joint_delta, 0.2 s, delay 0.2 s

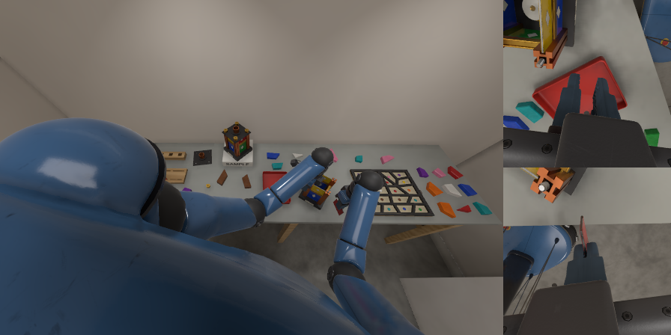R joints -6 18 93 0 -111 -33, 536 -165 166, 0 0 -100, 64 -77 0, 2. L joints -25 26 85 0 -111 -75, 536 5 187, 0 0 -100, -99 17 0, 18. Torso joints 777. Base. Camera 91 37 891, 48 28 -83, 51 -86 0

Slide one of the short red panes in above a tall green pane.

R487578432500489678498 L525377551501573432503 B500500500
